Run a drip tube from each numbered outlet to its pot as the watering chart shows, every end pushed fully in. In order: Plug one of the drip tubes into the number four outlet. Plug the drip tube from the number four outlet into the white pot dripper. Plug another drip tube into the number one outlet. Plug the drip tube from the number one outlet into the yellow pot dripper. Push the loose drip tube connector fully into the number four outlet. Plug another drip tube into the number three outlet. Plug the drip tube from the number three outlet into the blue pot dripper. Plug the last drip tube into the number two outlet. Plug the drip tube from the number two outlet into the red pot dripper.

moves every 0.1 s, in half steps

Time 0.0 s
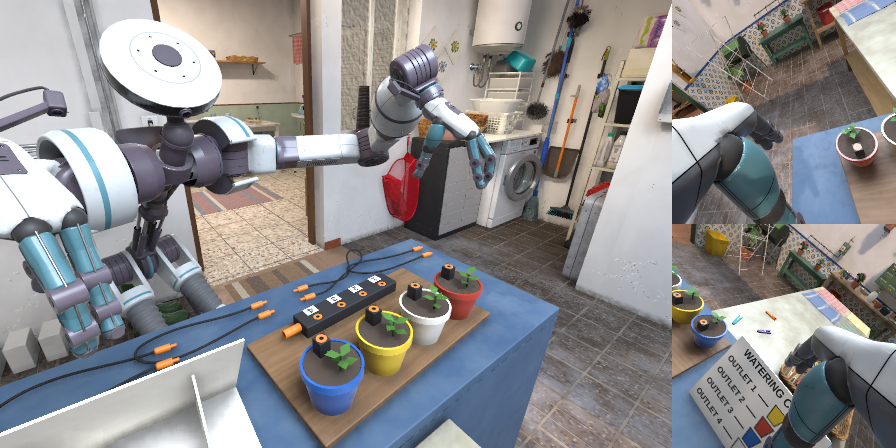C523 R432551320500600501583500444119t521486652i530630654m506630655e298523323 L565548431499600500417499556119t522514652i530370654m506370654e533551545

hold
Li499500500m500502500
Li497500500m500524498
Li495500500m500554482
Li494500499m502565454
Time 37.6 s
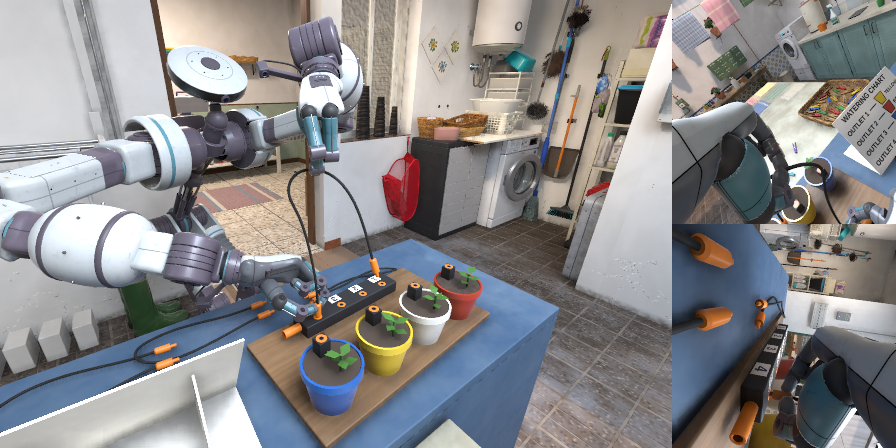C523 R494597377577544453557489582000t523544632i527569635m509555579e329555392 L494534378503598483481518597000t524451633i528436635m509444579e501520521

R501522496
R501524496500500500500
R501520496
R501520496
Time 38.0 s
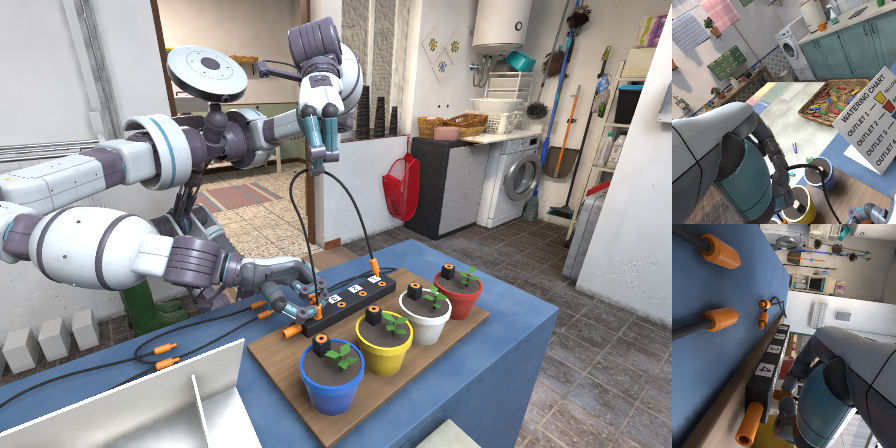C523 R494598377577543453557489582000t523544632i527569635m509555579e329556392 L494534378503598483481518597000t524451633i528436635m509444579e501520521

R501524496
R501526496t504520490i504481489
R503504497
R501504496
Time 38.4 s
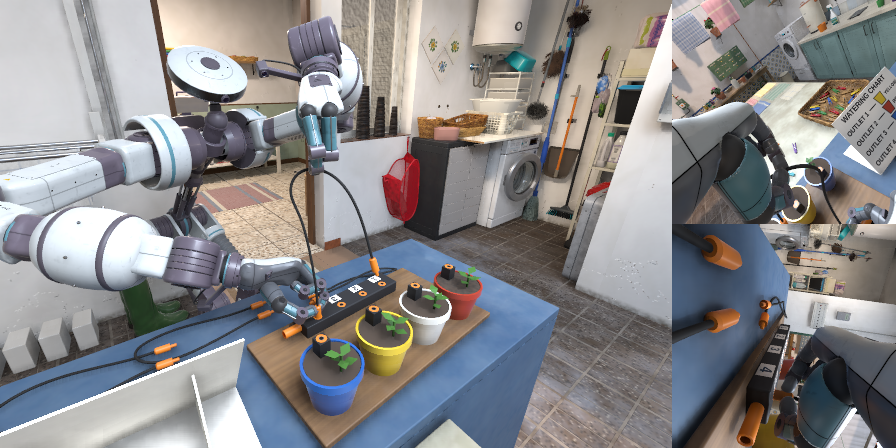C523 R494598377577544453557489582000t522544632i527569635m509555579e329556392 L494534378503598483481518597000t524451633i528436635m509444579e501520521

hold
hold
hold
hold
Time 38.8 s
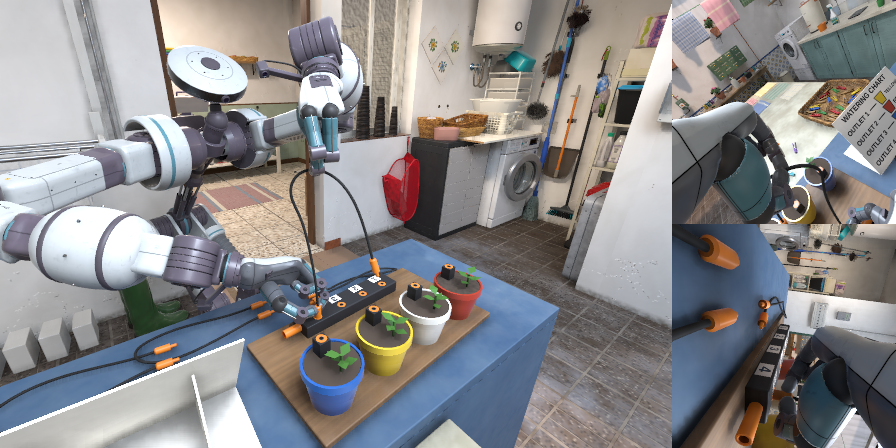C523 R494598377577544453557489582000t523544632i527569635m509555579e329556392 L494534378503598483481517597000t524451633i528436635m509444579e501520521

Rt504519490i504482489
R500502497t502509496i502491495
R500500497t500499500i500499500 L501502499
Ri500501500 L500504503500500503500
L499506507499500507500e510496512
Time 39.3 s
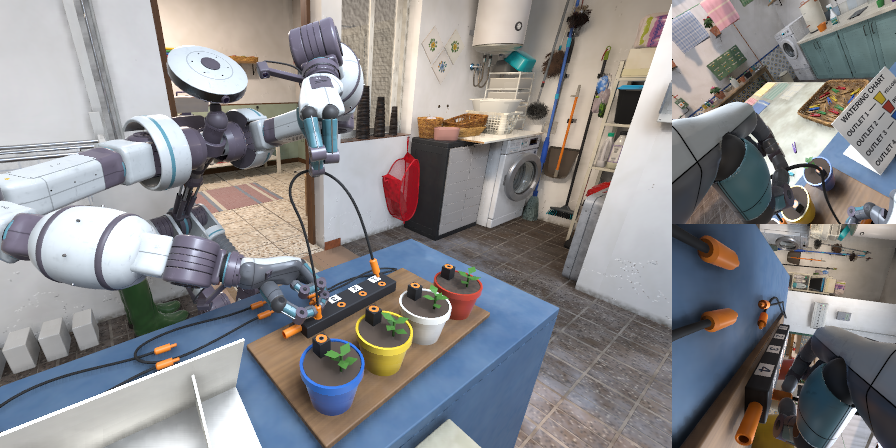C523 R494598377577544453557489582000t523543633i527571635m509555579e329556392 L494535378502598483481517597000t524451633i528436635m509444579e501520521

R501500499t500499500 L500508511497500511500e516494524
Ri500501500 L500510517496500516500e523502530
Rt500494500i499505500m500500501 L499514524495500523500e532520533
R500498500t501492501i499510500m500499507 L501516528495500528500
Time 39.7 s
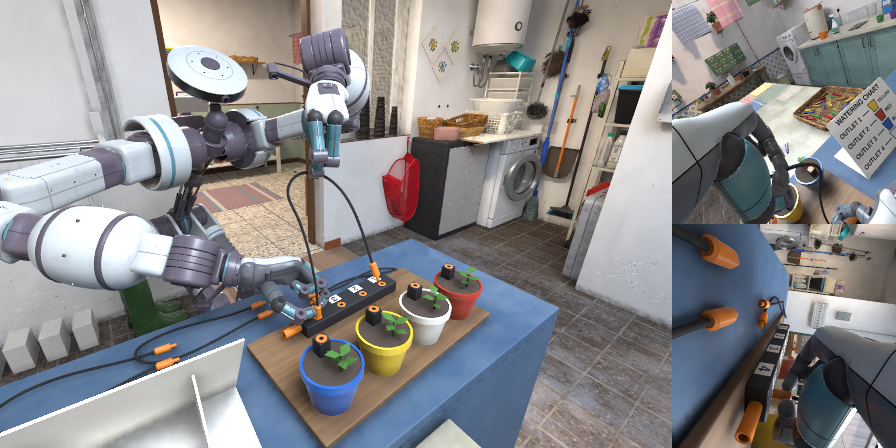C523 R494598377577544453557489582006t523539633i527574635m509555580e329556392 L493537382491598480479518596000t524451633i528436635m509444579e506521526

R488490510t501495501m500498509e487480502 L501522531492500534500
R474476522t501499500i500503500m500499509 L500522535491500536500
R468458533500502497500t501502500m500500506 L499520533492500531500
R472448545498500496500i500499500m500501504 L498514528492500526500
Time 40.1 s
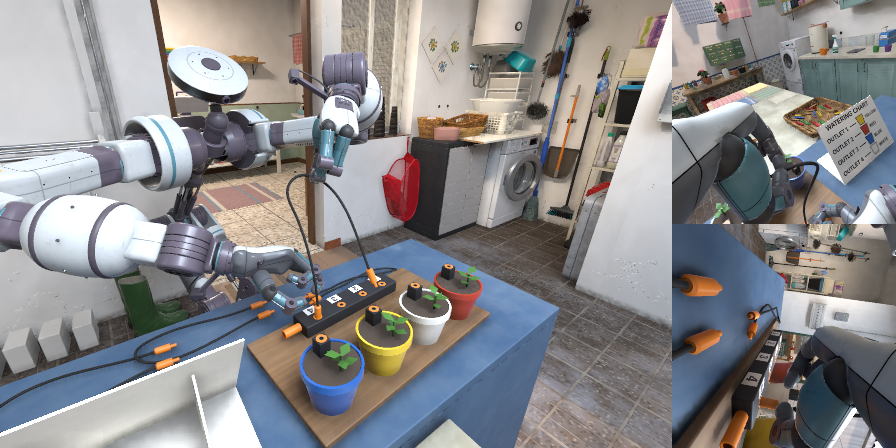C523 R489592382577543452557488581010t524537633i526580635m509554591e324551393 L492541388470592475475518595000t524451633i528436635m509444579e514531534

R479446543496500496500t500497500i499503500 L496514518495500520500
R490458534496500496500t500495500i499505500m500500502 L499510513496500516500
R504468525m500500501 L499506507
R508476521497500497500 L500506506499500507500
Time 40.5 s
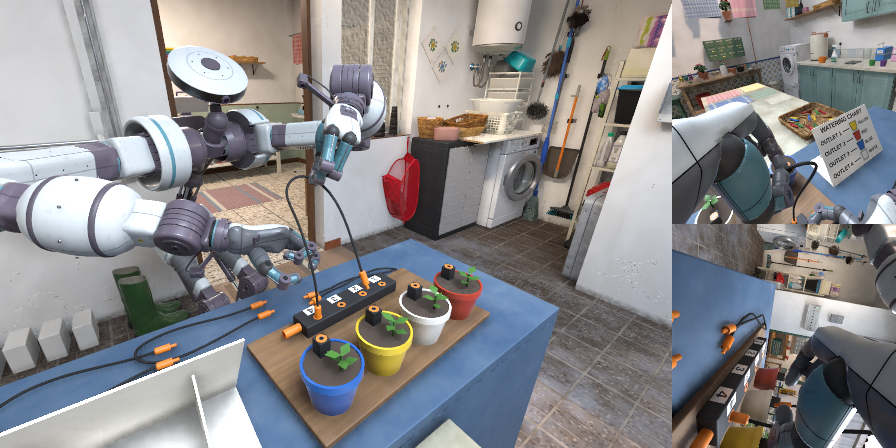C523 R488584388578539451557489581016t524532633i525584635m509554593e320545395 L492542390462588472473518595000t524451633i528436635m509444579e517537538

R508476521496502496500 L500504506
R506474522496502496500 L502504507499500507500
R508472524496500496500 L499500507497500506500
R513470524496500496500 L500504506497500506500
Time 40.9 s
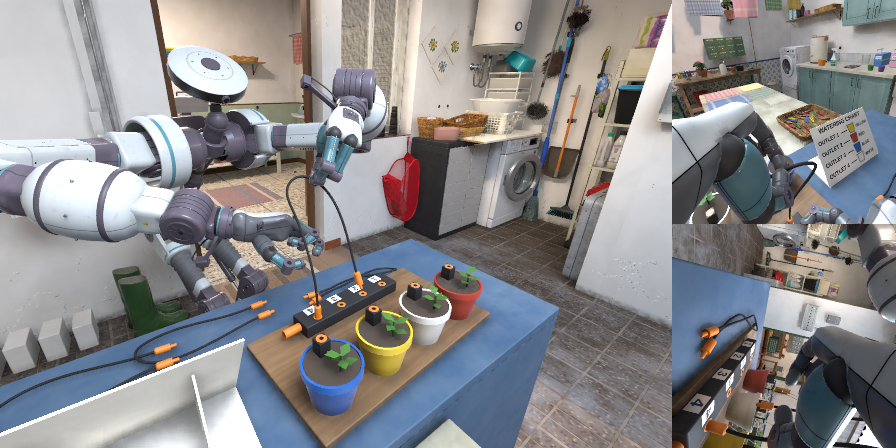C523 R490579393579535449557490581017t524532633i525584635m509554593e322535395 L492543392459586471472518594000t524451633i528436635m509444579e518540540

R523466525496500493500e531426505 L499504504499500504500
R535458527494502492500e545412507 L500506506499500504500
R539468517e550430506 L500504506499500504500
R540486502e547462500
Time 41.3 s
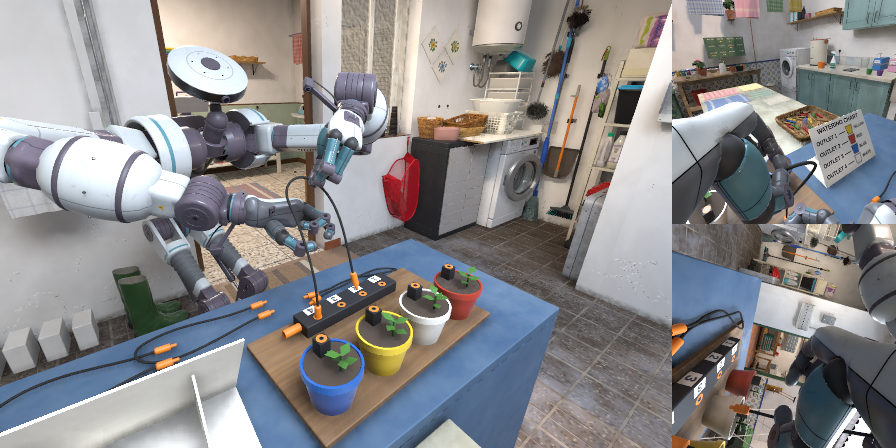C523 R495572397580530448557489581017t524532633i525585635m509554593e330520396 L491544392456585470472518594000t524451633i528436635m509444579e519541541

R532500489e532494495 L500500500
R515504490499500499500e515506495
R503502497499500499500
R499500501
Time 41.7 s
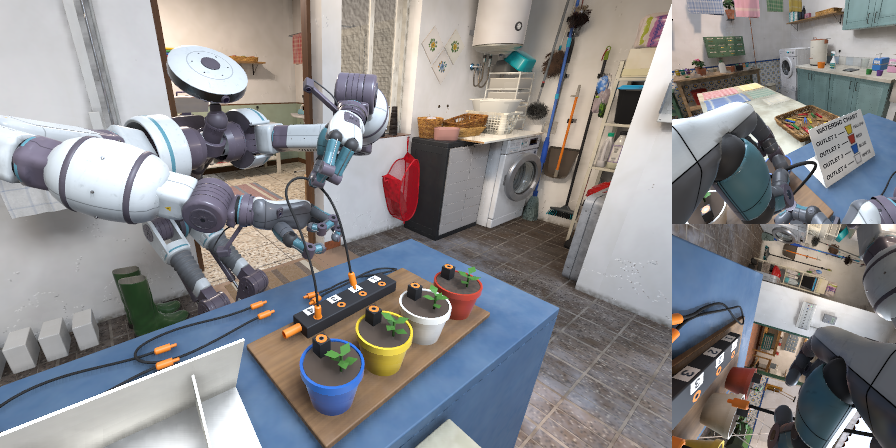C523 R499572395580530448557490581017t524532633i525585635m509554593e334520395 L491544392456585471472518594000t524451633i528436635m509444579e519542541

hold
hold
hold
hold
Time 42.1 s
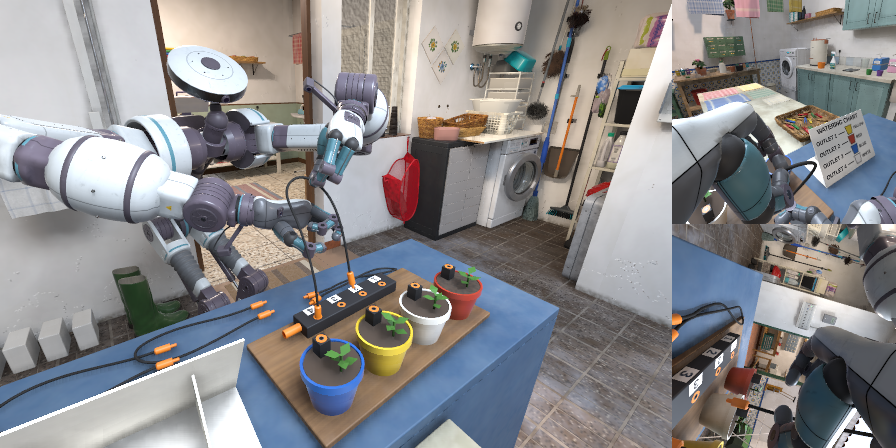C523 R500572395580530448557490581017t524532633i525585635m509554593e335520395 L491544392456585470471518594000t524451633i528436635m509444579e519542541

L500500500
R500500500
hold
hold
R505514494
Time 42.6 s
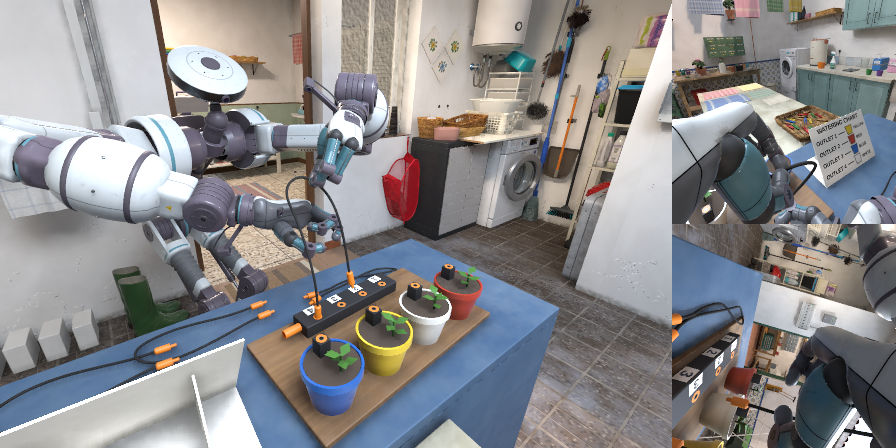C523 R500572395580530448557490581017t524532633i525585635m509554593e335520395 L491544392456585470471518594000t524451633i528436635m509444579e519542541

R511526488
R515534484
R517534485 L501502499
R515534487e515538490
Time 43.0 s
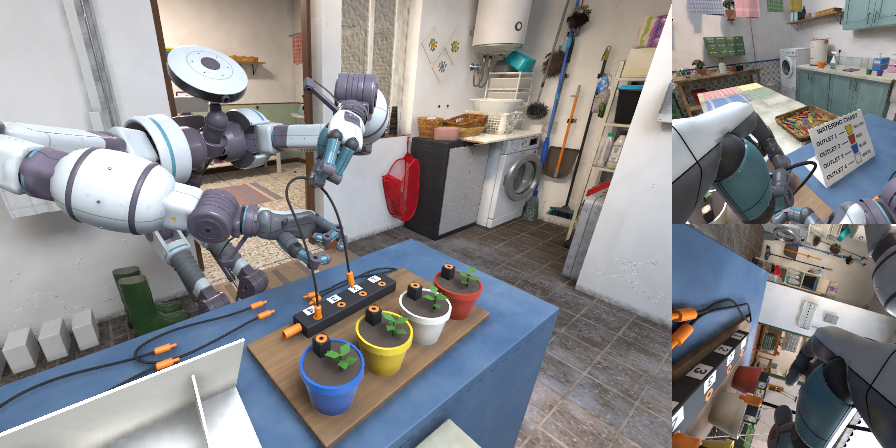C523 R502577393580530448557490581017t524532633i525585635m509554593e337524394 L491544392456585470471518594000t524451633i528436635m509444579e519542541

R515534487e512540490
R518532484e517536491
R522528482t500502500i500498500
R525520482t500504500i501495500
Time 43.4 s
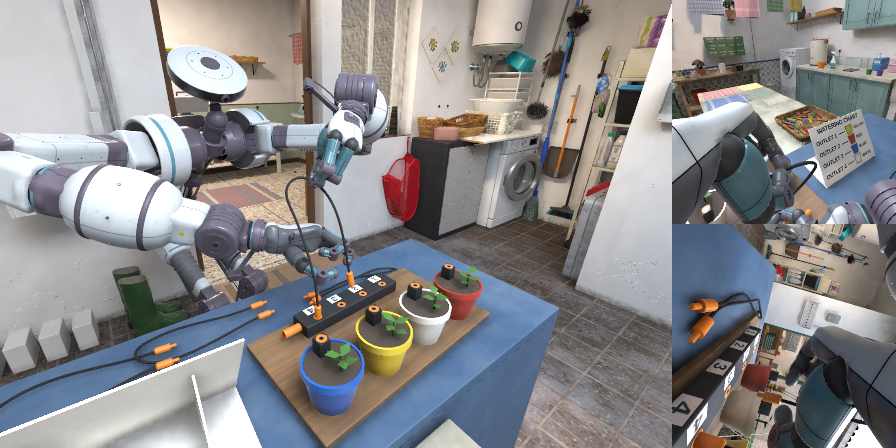C523 R506584390580530447557490581016t524533633i525584635m509554593e341531392 L491544392456585471471518594000t524451633i528436635m509444579e519542541

R525514482t500505498i501495498m500500499
R517506491t500499500i500499500m500501500
Rt500499500i500500501m500500501
R500498500t501504498i501494498m500500498
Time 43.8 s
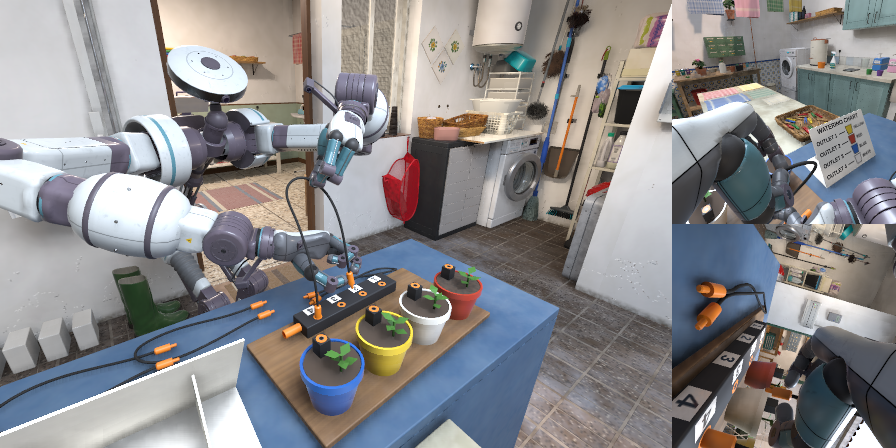C523 R509586387580530447557490581013t524535633i526581635m509555593e344534391 L491544392456585471471518594000t524451633i528436635m509444579e519542541

Rt500500501i500499500m500499500
Rt500502501i500498501m500500501
Rt499503502i500497502
hold
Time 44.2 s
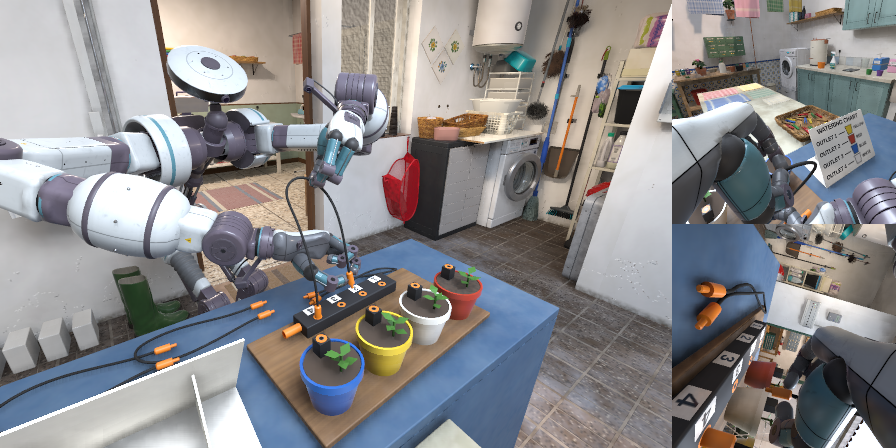C523 R509586387580530447557490581009t524537633i526578635m509554593e344534391 L491544392456585470471518594000t524451633i528436635m509444579e519542541

Rt500504500i501495500
Rt500504500i500495500
Rt500504500i500495500
Rt500500499i500499499
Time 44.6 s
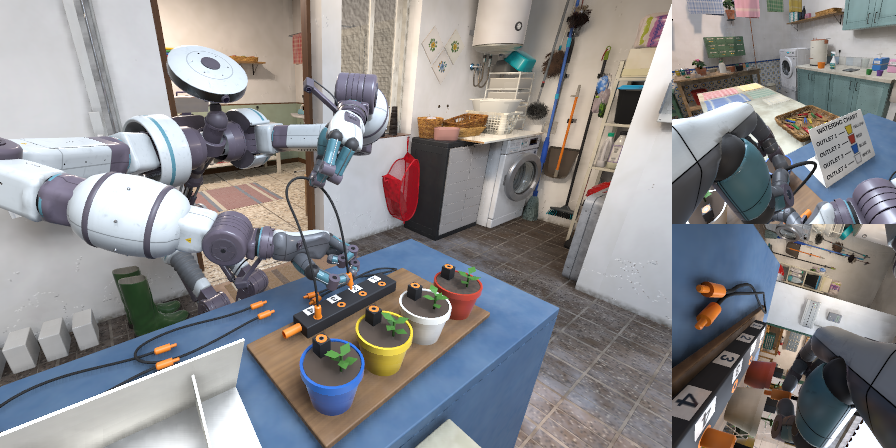C523 R509586387580530447557490581001t524542634i527571636m509554593e344534391 L491544392456585470471518594000t524451633i528436635m509444579e519542541

Rt501507495i501493495m500500498
Rt502515491i503485491m500499496
Rt503520489i504481489
Rm500500496
